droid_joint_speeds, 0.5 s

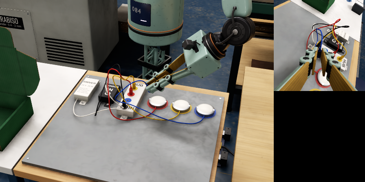R joints -53 58 97 -49 63 136, 635 432 136, 34 -66 -67, -75 -62 23, 11. Torso joints 241. Base. Camera 1480 1013 853, -64 -49 -59, -61 80 -1

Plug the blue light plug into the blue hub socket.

[0.05, 0.28, -0.06, -0.11, 0.35, 0.85, 1.00, 0.000, 0.000, 0.000, 0.000]
